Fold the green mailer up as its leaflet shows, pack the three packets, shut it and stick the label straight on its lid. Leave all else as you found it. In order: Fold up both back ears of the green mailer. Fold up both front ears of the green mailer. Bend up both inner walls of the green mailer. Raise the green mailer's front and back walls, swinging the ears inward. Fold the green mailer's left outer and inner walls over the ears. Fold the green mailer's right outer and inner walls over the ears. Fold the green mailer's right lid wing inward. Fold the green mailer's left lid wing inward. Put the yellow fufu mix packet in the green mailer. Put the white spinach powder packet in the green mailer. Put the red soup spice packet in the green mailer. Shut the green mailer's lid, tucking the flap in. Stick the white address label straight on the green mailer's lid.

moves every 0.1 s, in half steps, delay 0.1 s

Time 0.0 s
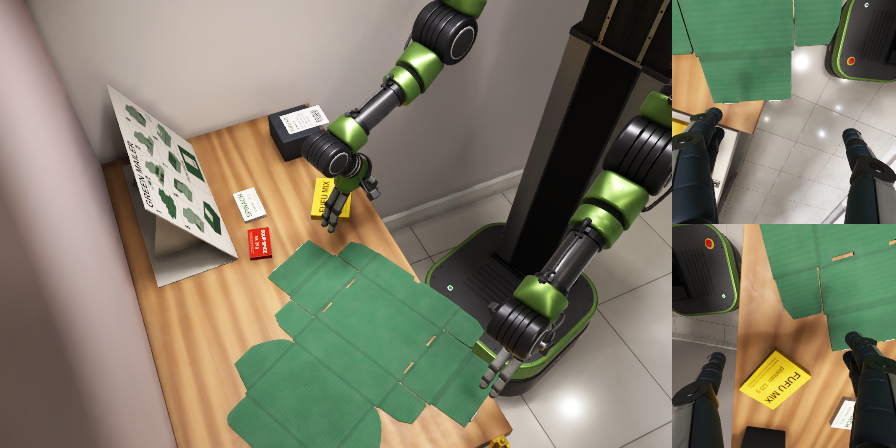C551 R503757471500600500424500435126t500425646i512574647m488574647e550669514 L579757375500600500576500566126t500575645i512426647m488426647e619663420

R501498502 L501498502
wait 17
R502498501t500501500i500499500m500499500 Lt500499500i500501500m500501500
R497496495498508501500t500509500i500491500m500491500 L494494498498492501500t500491500i500509500m500509500
R490492489497518505500t500512500i500488500m500488500 L486492496495482505500t500488500i500512500m500512500
R482488481494530509500t500511499i500489499m500489499 L475488491492470508500t500489500i500511500m500511500
R478486474493540511500t500510499i500490499m500490499 L467488491489462510500t500489500i500511500m500511500
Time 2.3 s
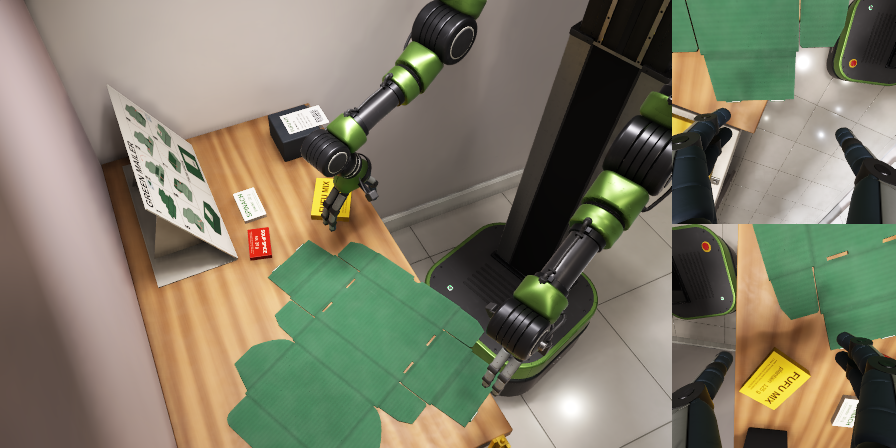C551 R502757470499600499421499438111t500435646i512563647m488563647e549669514 L578757374499600499572502569112t500565646i512436647m488436647e619663420

R475484471491544510500t500511500i500489500m500489500 L463484490489456510500t500489500i500511500m500511500
R473482470492548508500t500512500i500488500m500488500 L461482490489452510500t500489500i500511500m500511500
R475480471492548506500t500512500i500488499m500488499 L461482492491450510500t500489500i500511500m500511500
R475478471492550506500t500512495i500488494m500488494 L463480492493450511500t500489497i500511496m500511496
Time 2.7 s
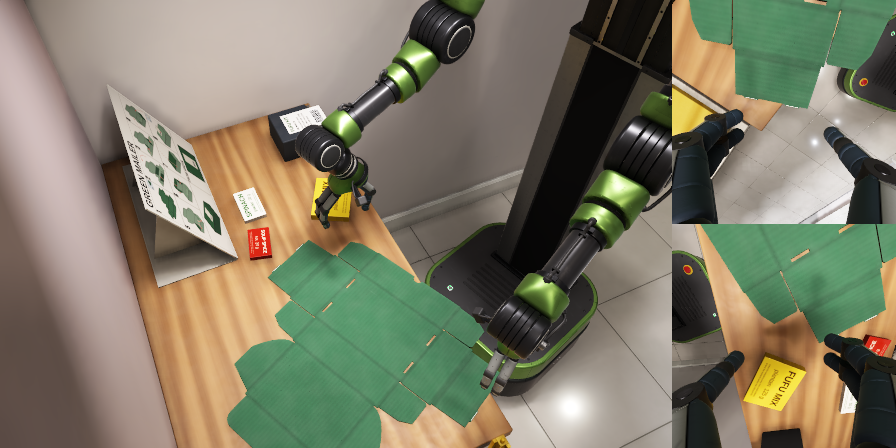C551 R498755466494600497411493455088t500447646i512552647m488552647e548669514 L573755373496600493557508582089t500554646i512448647m488448647e620664421

R477476471493550504500t500512490i500487489m500487489 L464480495496450509500t500489492i500511491m500511491
R479476472491550502500t500513485i500488486m500488486 L466478495498450508500t500488486i500513485m500513485
R480476474492550500500t500505498i500498500m500498500 L466476497500450508500t500490492i500506496m500506496
R482474475492550498500t500511496i500493498m500493498 L465474499502450509500t500489497i500507499m500507499
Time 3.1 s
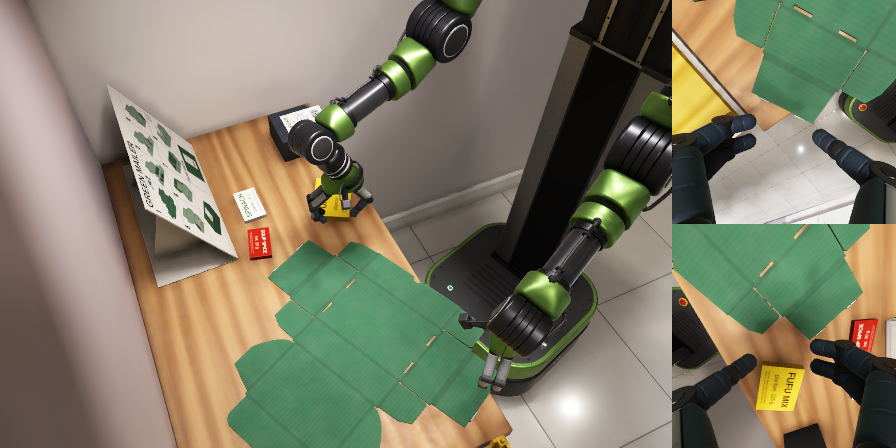C551 R494751461490599495402489484051t500465634i512533634m488533634e547668513 L566752371494599488530513594054t500537636i512466636m488466636e620664421

R484474475493550496500t500502498i500500499m500500499 L467474501504450507500t500497495i500503495m500503495
R486472476493550494500t500509495i500492495m500492495 L468472504506450508500t500494497i500505496m500505496
R488470476494548492500t500514493i500489495m500489495 L467470506509450506500t500503497i500498497m500498497
R488470476494548490500t500496500i500503500m500503500 L469470508511450507500t500499498i500500499m500500499
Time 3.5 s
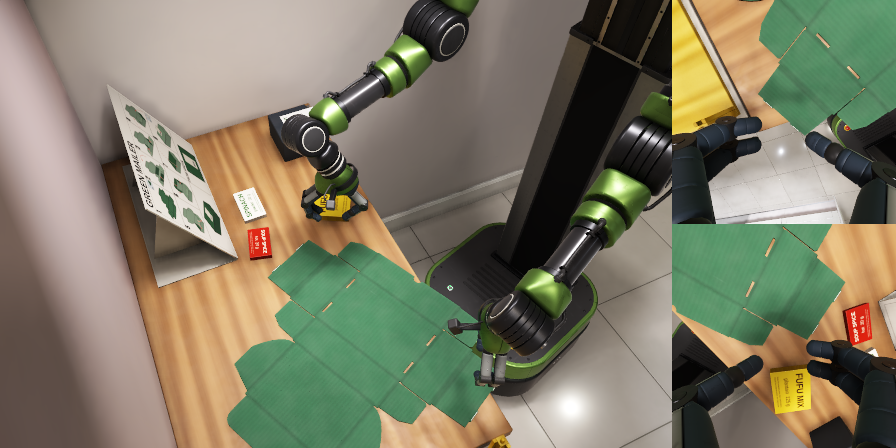C551 R491748457490599494401491511039t500473631i512529633m488529633e545667514 L561748371493599488503512599042t500529631i512470633m488470633e620664421

R490468477495548488500t500492499i500505498m500505498 L468468510513452506500t500503498i500499498m500499498
R492468477495548488500 L470468513515452506500
R494466476493548486500i500502498m500502498 L469464517517452505500
R496464476494548484500 L468464518519452505500
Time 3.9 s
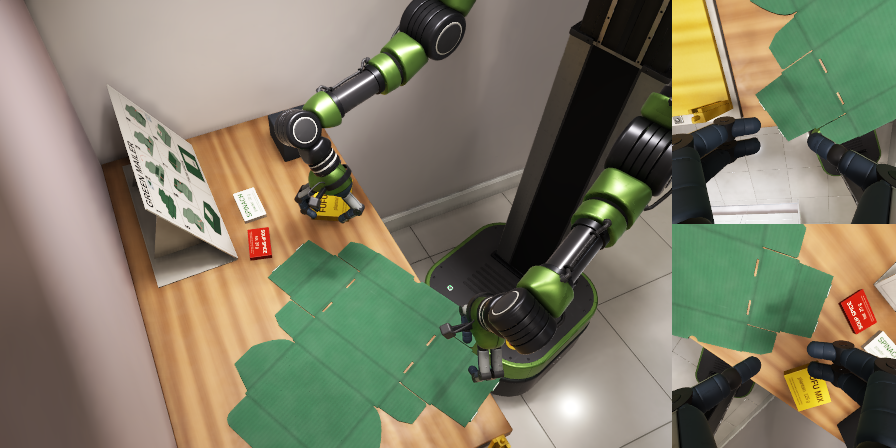C551 R489743453495600494407497536045t500468630i512531631m488531631e543666514 L555744372493599493477505597045t500532630i512469631m488469631e620664421

R496462476494546482500 L468462520519454505500
R496462476493546480500 L470460521522456504500
R498460475494544478500 L469458523524456504500
R498460475494544478500 L469456523526458505500
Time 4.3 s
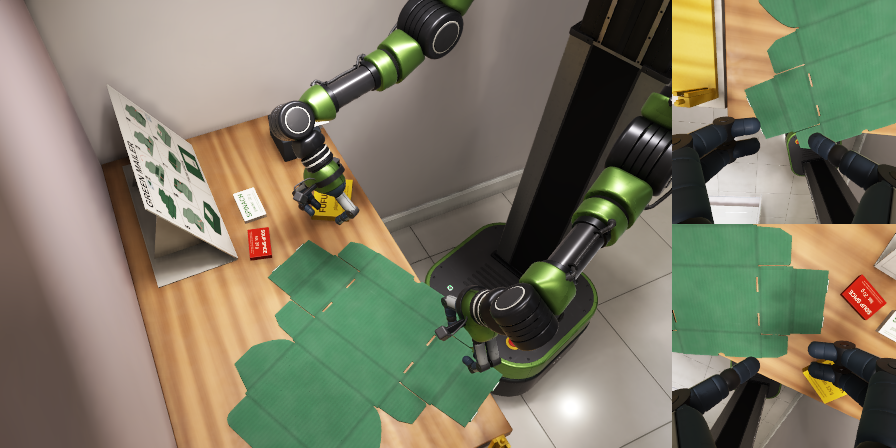C551 R489738449501600491417506555046t500468629i512531631m488531631e542666514 L551739375492600500457496590046t500532629i512469631m488469631e621665421

R500462477495538478500 L472460521526462505500
R501468482494532482500 L476466519522468504500
R501478488 L486476515
R502488494498512493500
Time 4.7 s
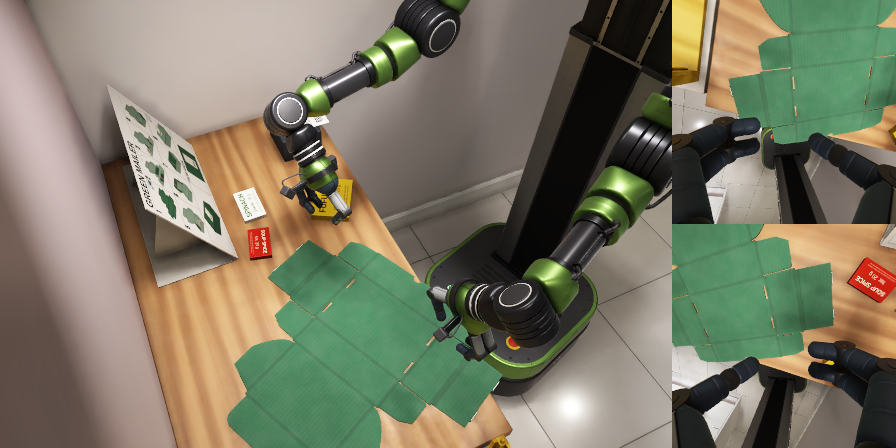C551 R488733445510599487431516571046t500468629i512531631m488531631e541665514 L546733378489599511439484578046t500532629i512469631m488469631e621665421

L498494506504496501500
hold
hold
hold
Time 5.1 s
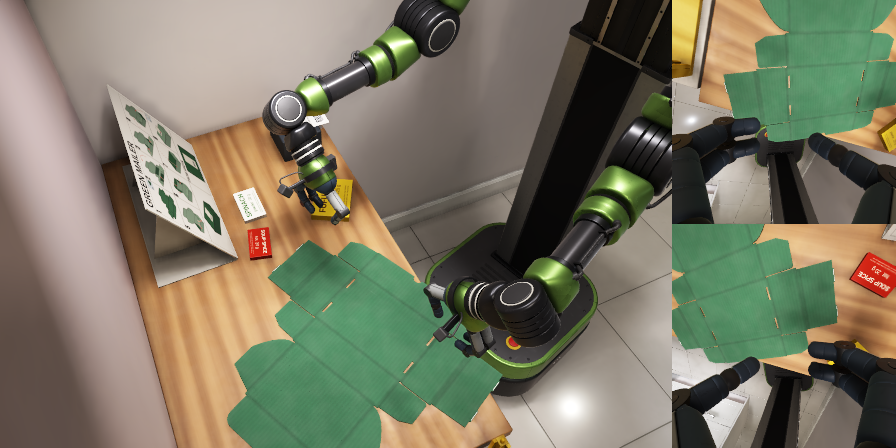C551 R488732444513598486436519574046t500468629i512531631m488531631e540665514 L545732379488598515436481574046t500532629i512469631m488469631e621665422

hold
hold
R503496503 L503496503
R505496503
L503496503
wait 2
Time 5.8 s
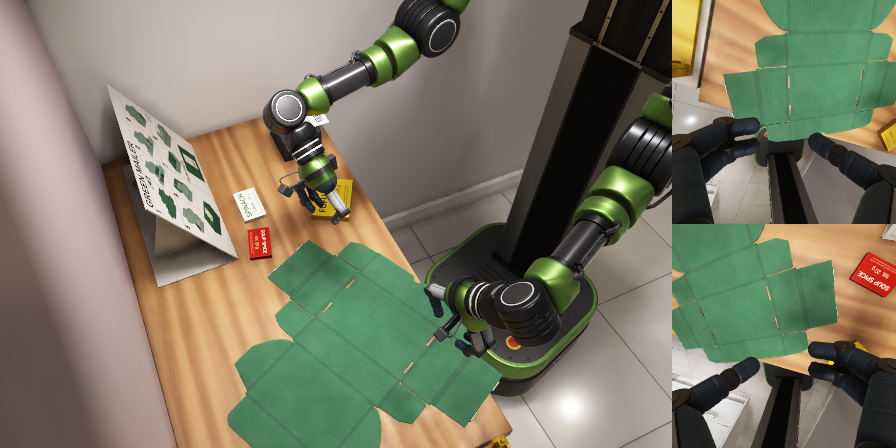C551 R489731445513598486436519574046t500468629i512531631m488531631e541665515 L545731379488598515436481574046t500532629i512469631m488469631e621665422

R501498502
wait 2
B503498502
B511492508
B522484516
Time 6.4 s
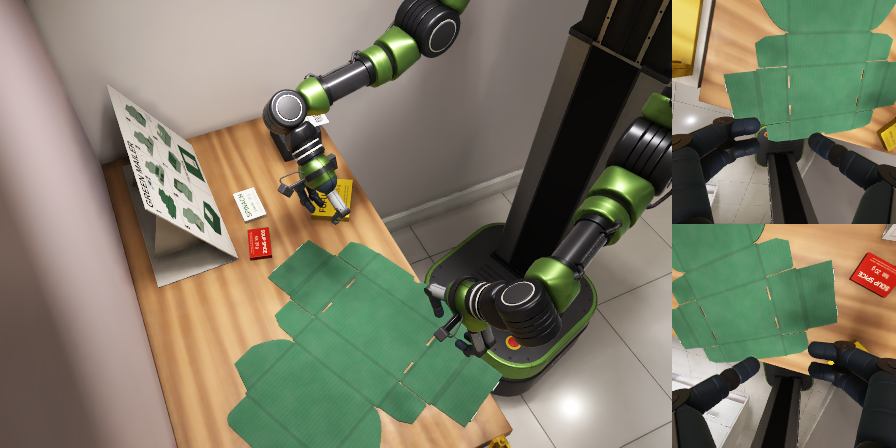C551 R488731444513598486435519574046t500468629i512531631m488531631e540665514 L545731379487598515435481574046t500532629i512469631m488469631e621665422

B533477524
B541472529
B544470531
B542471530
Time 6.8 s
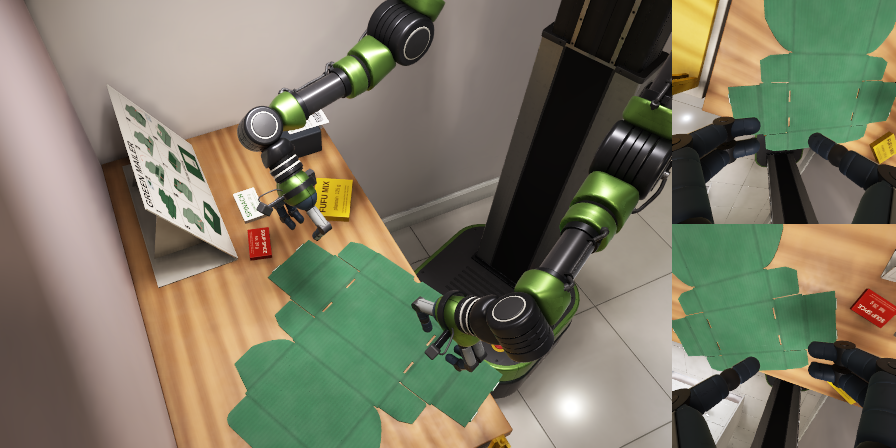C551 R477731431514598487430519569046t500468629i512531631m488531631e525665506 L538731371486598514430481569046t500532629i512469631m488469631e612665419

B536476526
B526482520
B514490511
hold
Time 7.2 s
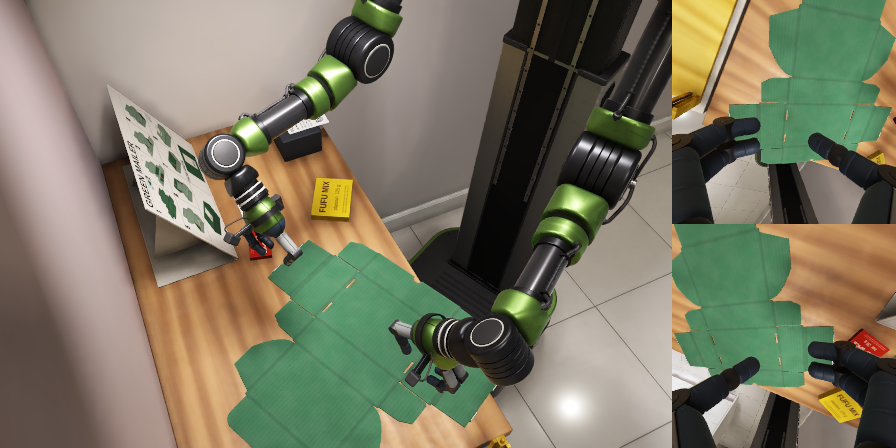C551 R465732418515598488426519564046t500468629i512531631m488531631e509666496 L530732362486598513426481564046t500532629i512469631m488469631e602666415

hold
hold
hold
hold
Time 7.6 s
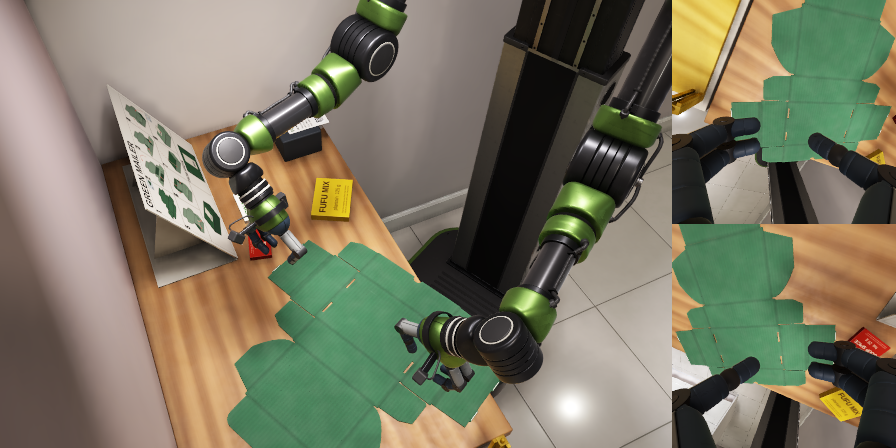C551 R467731419514598488426519564046t500468629i512531631m488531631e508666495 L533731363485598513426481564046t500532629i512469631m488469631e601666415

hold
hold
hold
hold
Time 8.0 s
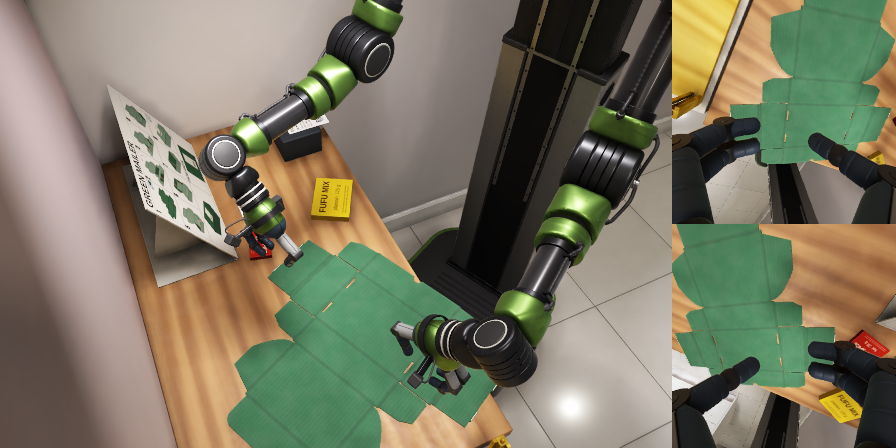C551 R465732418515598488426519564046t500468629i512531631m488531631e507665495 L531732362486598513426481564046t500532629i512469631m488469631e601665415

hold
hold
hold
hold
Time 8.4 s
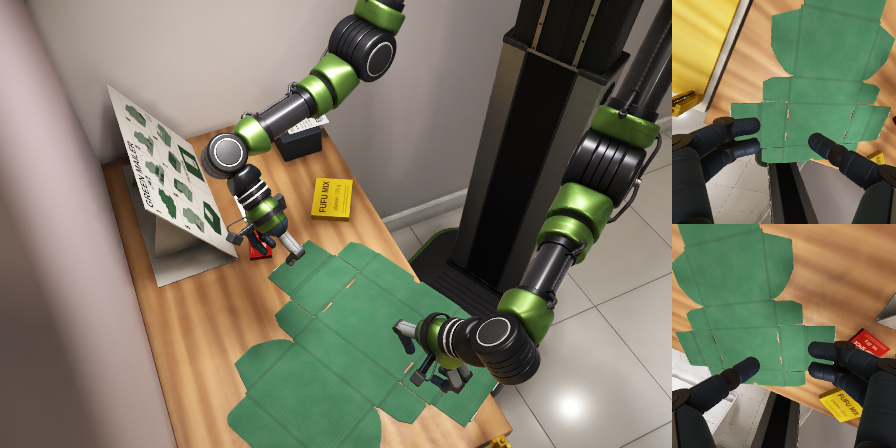C551 R466731418515598488426519564046t500468629i512531631m488531631e508665495 L532731362485598513426481564046t500532629i512469631m488469631e601665415

R501502502 L501502502
R503508503e497508497 L501508502e497508497
R503522503e497522497 L503522503e497522495
R503538503e495538497 L503536503e497538495
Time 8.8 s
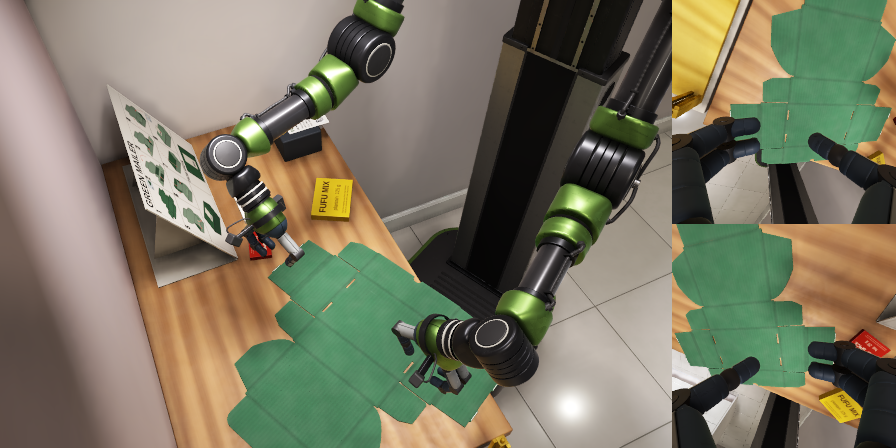C551 R466732418515598488426519564046t500468629i512531631m488531631e508665495 L532732362486598513426481564046t500532629i512469631m488469631e601665415

R501552502e495546495 L501552502e495546495
R500566500e493550494 L501566502e496550493
R500568500e493552494 L499570502e496552493
R501566502e495554495 L501566502e495554495
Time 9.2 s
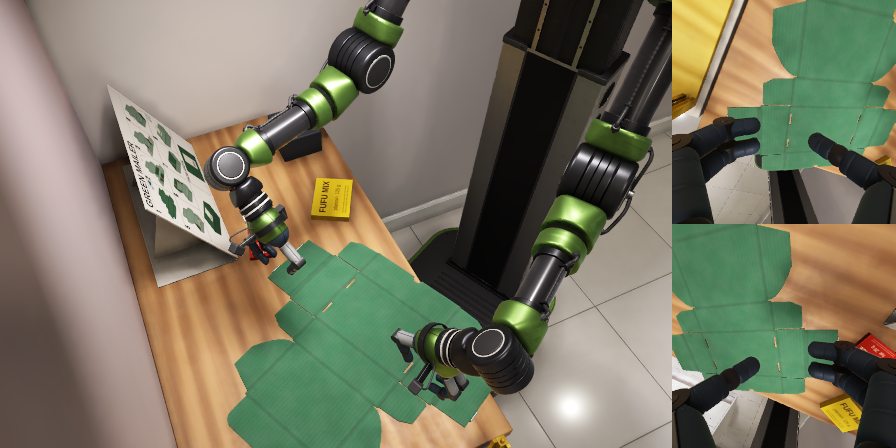C551 R466739418515598488426519564046t500468629i512531631m488531631e507672495 L532739362486598513426481564046t500532629i512469631m488469631e601672415

R501560502e495554497 L501560502e495554495
R503554503e497554497 L501554502e497554495
R501554502e495554497 L501554502e497554495
R501556502e495554495 L502556501e497554495
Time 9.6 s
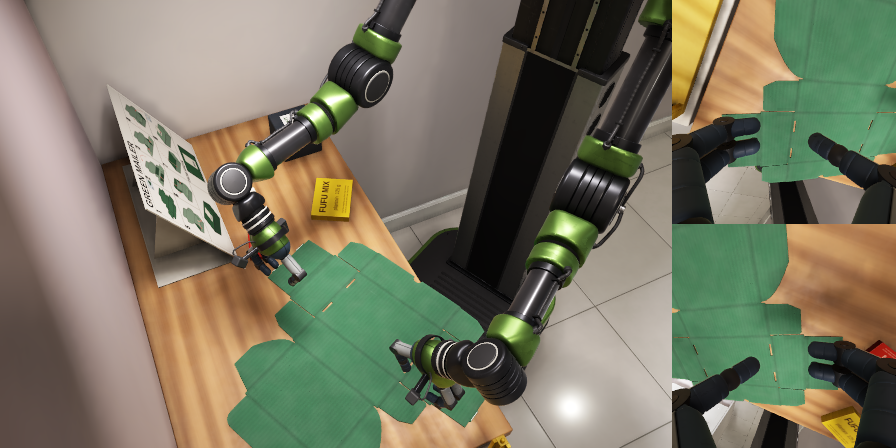C551 R466749418515598488426519564046t500468629i512531631m488531631e507681495 L532749362486598513426481564046t500532629i512469631m488469631e600681415

R501558502e495554495 L502558501e497554495
R502554501e497554497 L502554501e497554495
R502554501e497554497 L501552502e497554497
R502554501e497554497 L501554502e497554497
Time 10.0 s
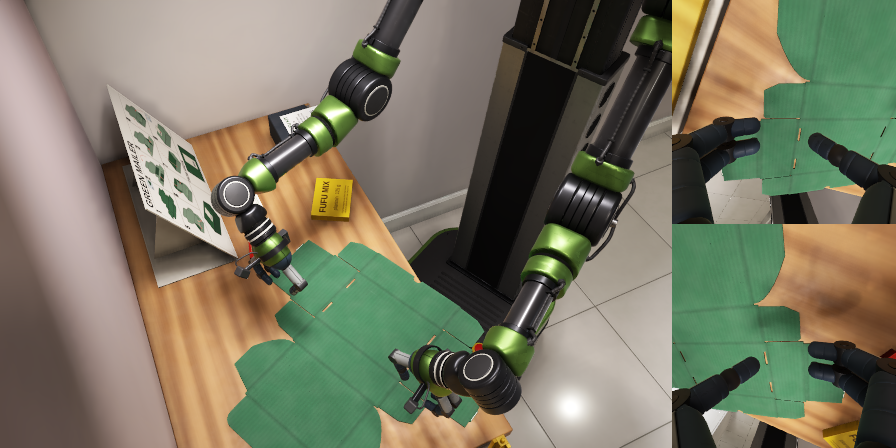C551 R466759418515598488426519564046t500468629i512531631m488531631e507690495 L532759362486598513426481564046t500532629i512469631m488469631e600690415

R501556502e497554497 L501556502e497554495
R501556502e495554497 L501558502e497554495
R501556502e497554497 L501556502e497554495
R501552502e497554497 L501552502e497554497
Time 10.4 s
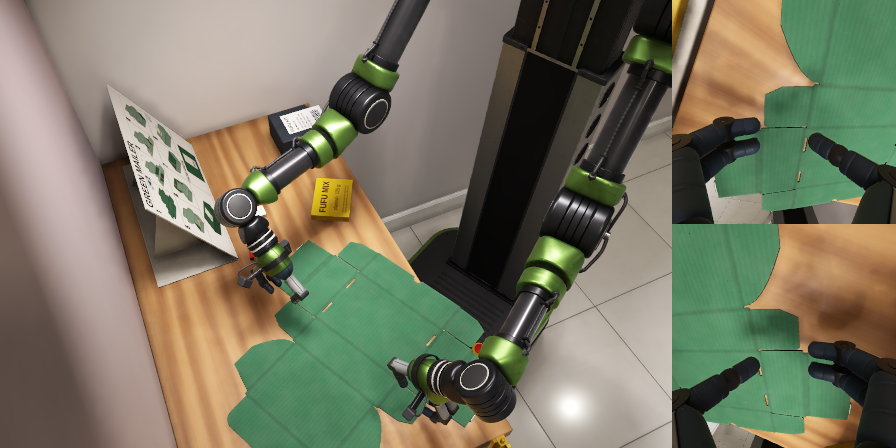C551 R466768418515598488426519564046t500468629i512531631m488531631e507699495 L532768362486598513426481564046t500532629i512469631m488469631e600699415

R501544502e499556498 L501544502e499556498
R501530502e499544498 L501530502e499544498
hold
hold
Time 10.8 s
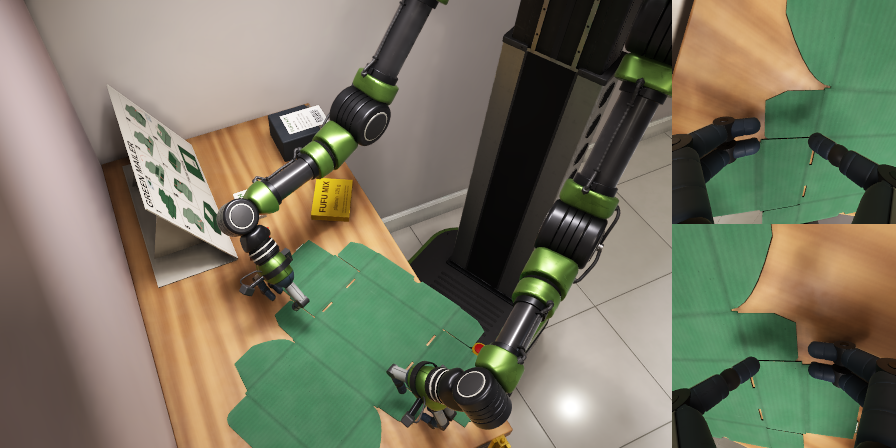C551 R466775418515598488426519564046t500468629i512531631m488531631e507708495 L532775362486598513426481564046t500532629i512469631m488469631e601707415

hold
hold
R503512497 L502522499
R505522495 L501542498
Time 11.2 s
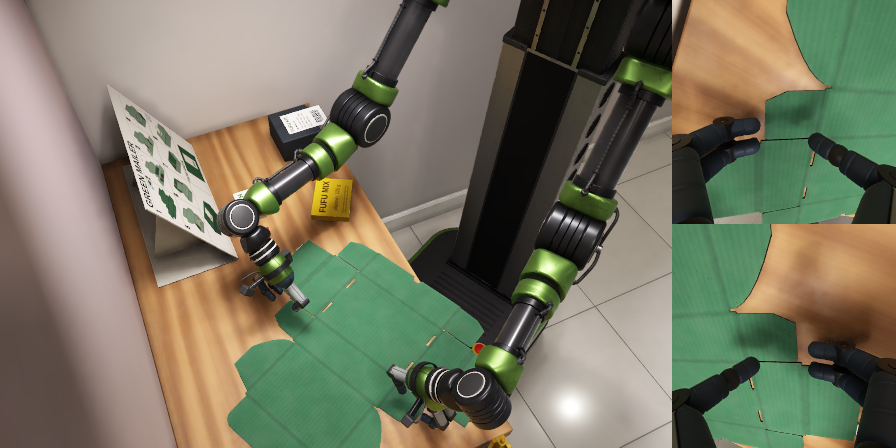C551 R466775418515598488426519564046t500468629i512531631m488531631e508709495 L532775362486598513426481564046t500532629i512469631m488469631e601709415

R506532491 L498544501500498500500
R507532489 L492530506
R509526490500498500500 L489514511
R511518490 L486502515
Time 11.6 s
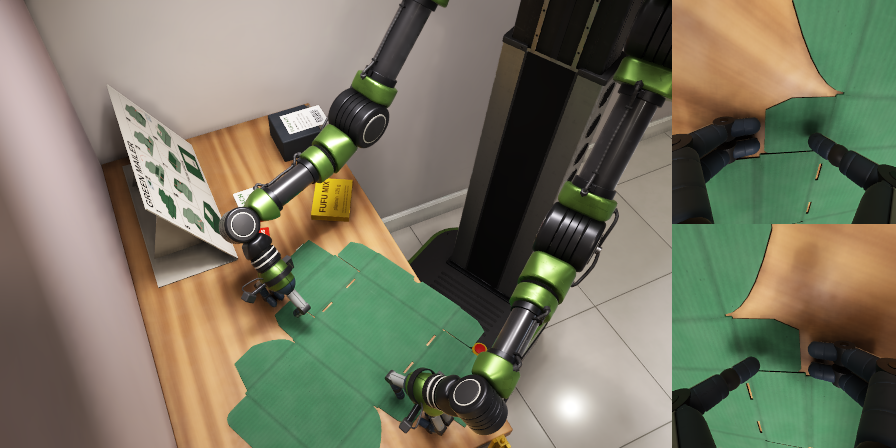C551 R467780417515598488426519564046t500468629i512531631m488531631e507708494 L531781362486598513425481563046t500532629i512469631m488469631e600708413

R515508490 L490496514
R518500488 L494490509
R515496491 L497478505
R512490495 L494466507
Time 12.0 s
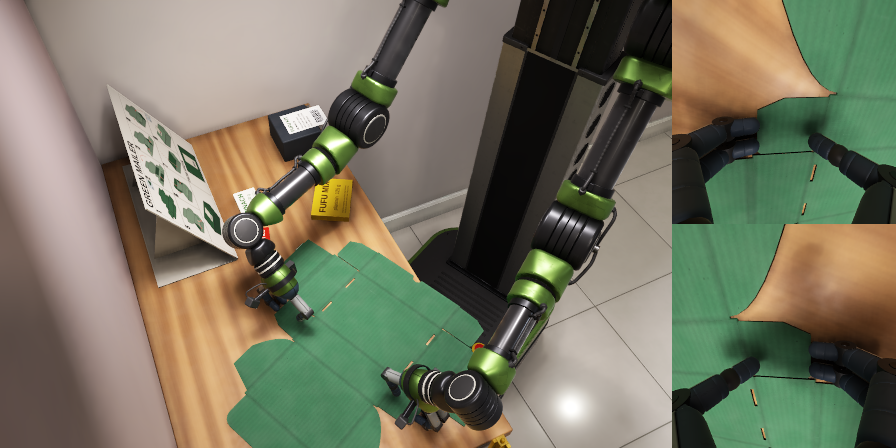C551 R468781415515598488425519563047t500468629i512532630m488532631e507707492 L529780364486598512425481563047t500532629i512468631m488468631e599708414

R509478496i500498500m500498500 L491458510
R509466496498500499500 L488452513
R512456493i500496499m500496499 L483452518i500504499m500504499
R517452492i500495499m500495499 L480454522m500505499
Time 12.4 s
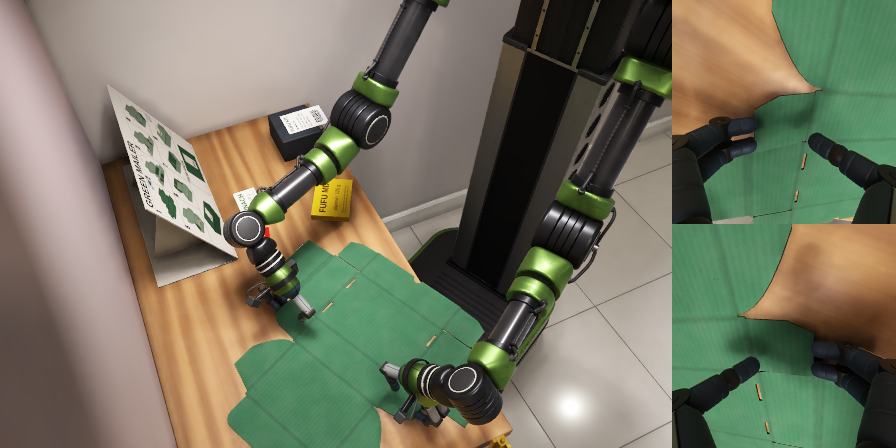C551 R469779414514598488425519564049t500468629i512534631m488534631e508708493 L529775364486598512425481563049t500532629i512466631m488466631e599709416

R520454487 L474458526i500505499
R525456482i500494499m500494499 L470464529i500506499m500506499
R531460477i500493499m500493499 L467470531i500506499m500507499
R534464474 L467476533i500507499m500507499
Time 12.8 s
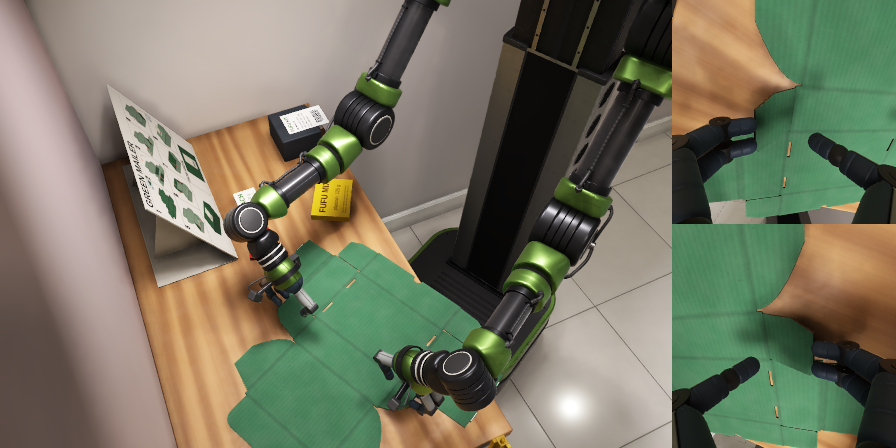C551 R471771413514598488425519564050t500468629i512534631m488534631e510709493 L525767367486598512425482563049t500532629i512467630m488467630e599710418

R536472472i500492498m500492498 L464484534
R539478471 L462490535
R541484470i500494500m500494500 L459494539506500508500
R541488470499500498500 L456500540511500513500i500499502m500500502
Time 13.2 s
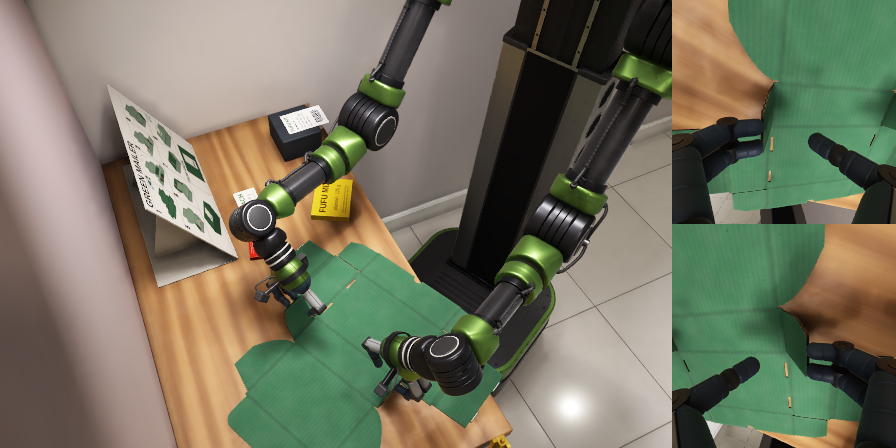C551 R476765409514598488425519564043t500468629i512528628m488528628e512709492 L519764372486598512425481563042t500532629i512473628m488473628e597710419

R546492467494500492500i500499502m500499502 L456512542516500519500m500498502
R549498463489500487500i500501502m500501502 L459530539519500522500i500496503m500496503
R551512464484500481500i500503503m500503503 L469550531521500524500i500495503m500495503
R548528465481500476500i500504503m500505503 L480568522522500525500i500493503m500493503
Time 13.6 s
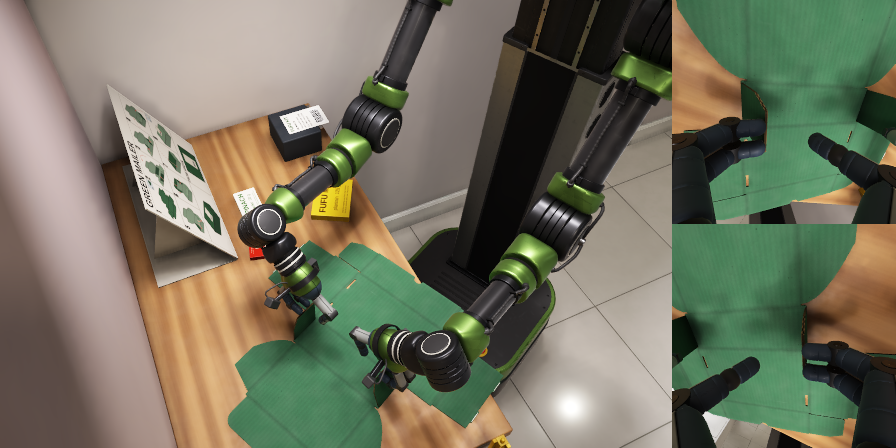C551 R481763404516598486426522563040t500468629i512525629m488525629e514710490 L513764377479596518427472562040t500532629i512475629m488475629e595710421

R538550473480500474500i500506503m500506503 L489562510519500524500
R525566484480500474500i500507503m500507502 L497554503514500518500i500497501m500498500
R510562492481500478500i500505501m500503500 L499542502m500500499
R504554501486502484500 L500532506
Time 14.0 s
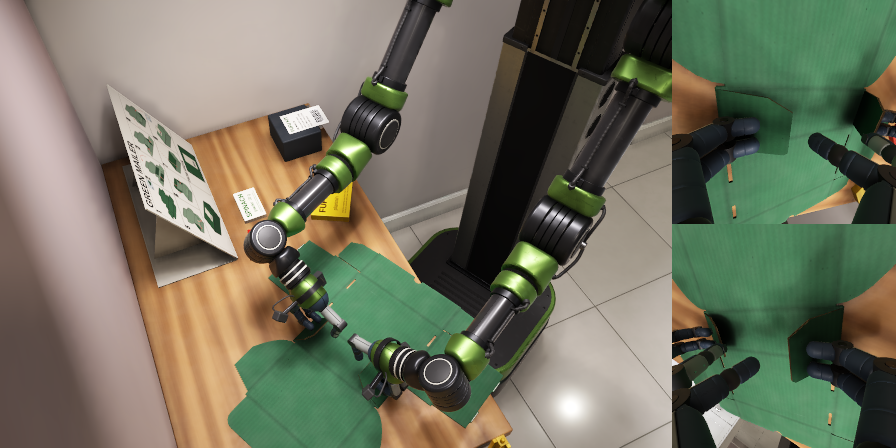C551 R488771398530592476429538560046t500468629i512530632m488531631e513709489 L510775380467590528431456558047t500532629i512469631m488469631e595708417

R503544503 L500520506i500498500
R504532501495500495500 L501510504i500498500
R504522499 L506500502499500498500
R502512501i500502500 L509488498496500493500m500499501
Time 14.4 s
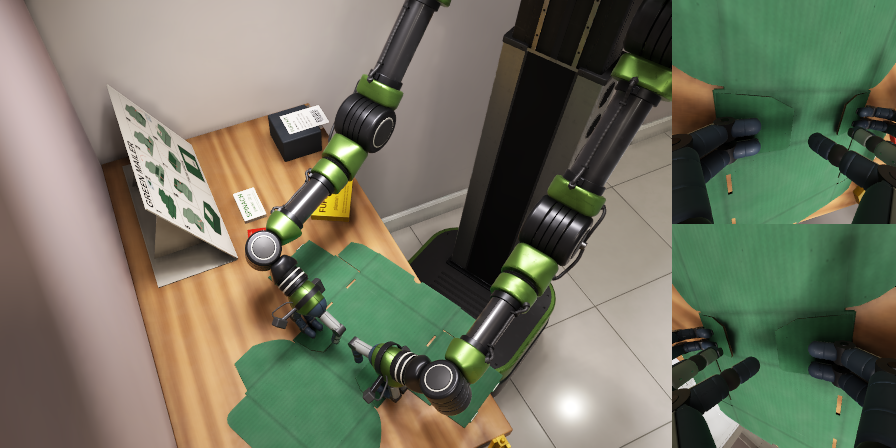C551 R489777398535589471432545558046t500468629i512531631m488531631e510706487 L510777380466589529432455558045t500532629i512470630m488470630e594706416

R499500504501500502500i500502501 L520478489491500487500i500497502
R496488509505500505500 L528472479484500481500
R485478517511500513500i500504502 L539478469479500476500i500498501
R477470525516500519500 L547486469476500473500
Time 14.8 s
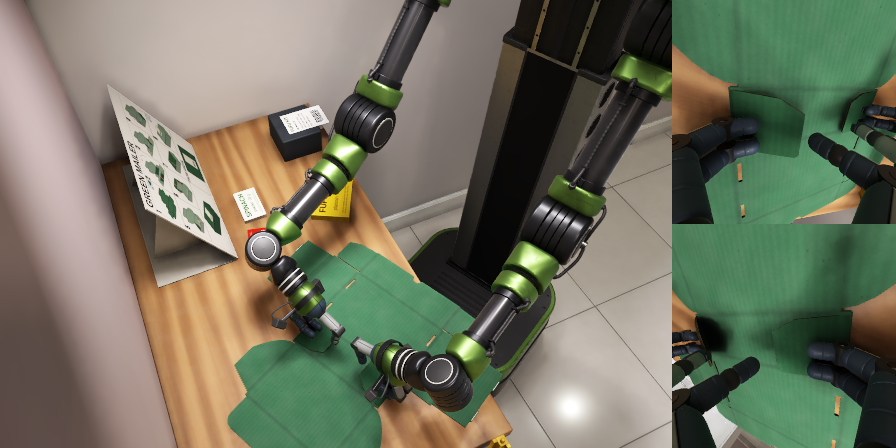C551 R488777398533590472431543558046t500468629i512531631m488530631e510706487 L513775378472593524429463560047t500532629i512468631m488469631e595708418

R466476534520500526500 L554492490479500476500
R462486544523500529500 L563494519486500484500i500501499
R479494555521500524500i500499500 L578498550490500489500i500502499
R505496566514500516500i500498499 L594498568
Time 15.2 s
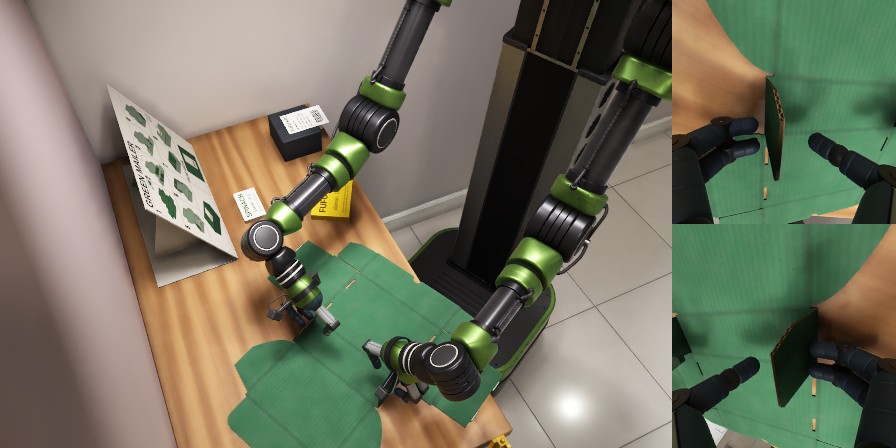C551 R483774404521596482427528562047t500468629i512533632m488531631e512709490 L521774376483597514426478563047t500532629i512467631m488469631e598712422

R533496585510500511500 L609502574497500495500
R551498604 L619504575
R555500620 L624506572
R553504628501500502500 L625508568
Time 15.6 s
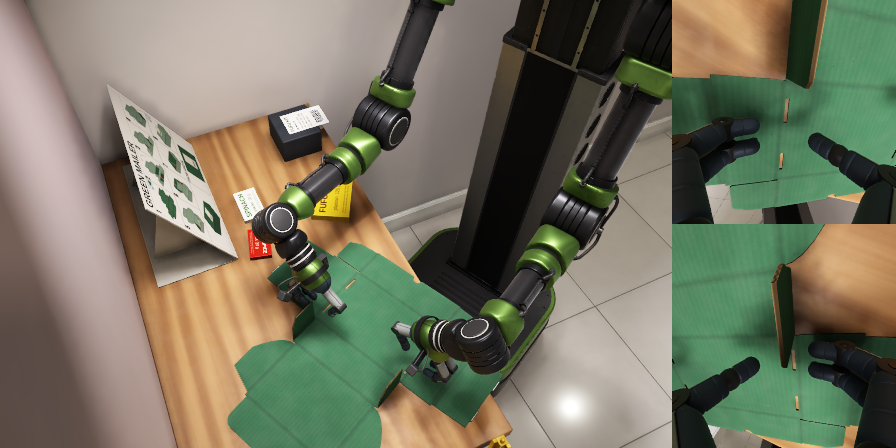C551 R485774414516598487425521563046t500468629i512531631m488531631e519716499 L535774385485598512425480564046t500532629i512469631m488469631e611721435

R548506633 L625508566
R545508634502500501500 L622510563
R545508636 L611508558
R543510633 L592508549
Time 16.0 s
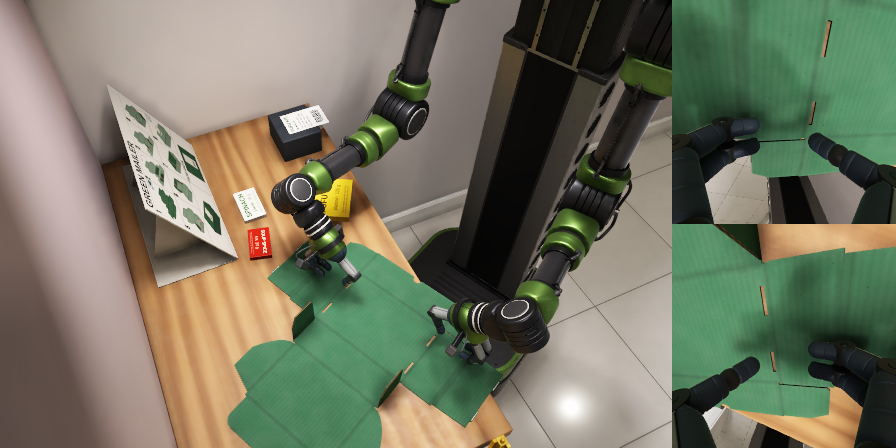C551 R494775437514598487425519563046t500468629i512531631m488531631e531724515 L556776396485598512425481564046t500532629i512469631m488469631e624726449

R539508620 L562504533
R532508599 L534502519
R522504566
hold
